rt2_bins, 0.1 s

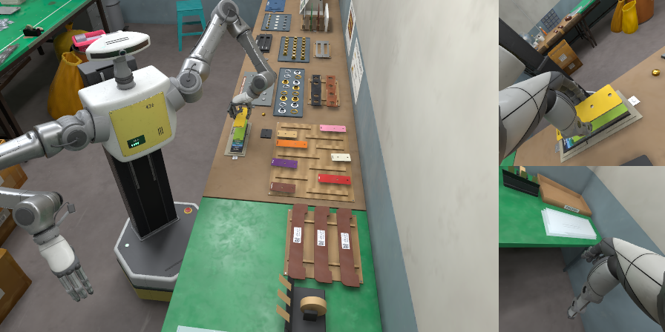R 517 -428 191, 0 0 -100, 100 0 0, 104, tips 9 -10 133, 25 112 135, 7 113 135, -11 113 131. L 84 492 110, 0 0 -100, 73 68 1, 45, tips 13 -19 134, 26 -81 135, 7 -81 135, -11 -47 60. Base. Camera 1273 -376 1139, -58 45 -68, 62 78 -2

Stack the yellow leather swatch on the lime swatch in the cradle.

0 128 128 128 128 128 128 0 128 128 128 128 128 128 128 128 128 128 128 128 127 127 127 128 128 129 179 128 128 128 128 128 128 128 128 128 128 128 128 128 128 128
